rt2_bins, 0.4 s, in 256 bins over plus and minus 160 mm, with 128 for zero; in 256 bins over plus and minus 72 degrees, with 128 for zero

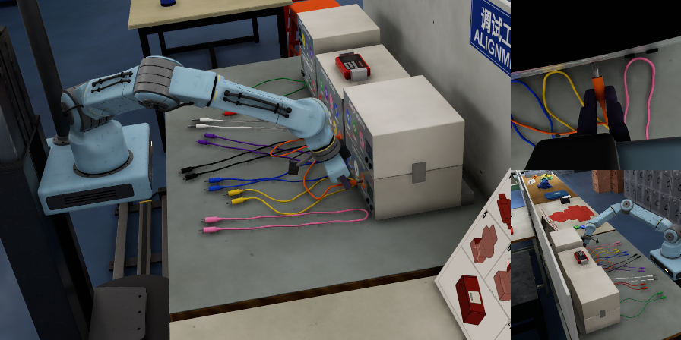R 659 -348 58, 39 0 -92, 0 -100 0, 11. Base. Camera 380 -1637 889, 5 86 -51, 99 -13 -11

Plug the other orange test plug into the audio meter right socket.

0 143 128 128 128 128 128 254 128 128 128
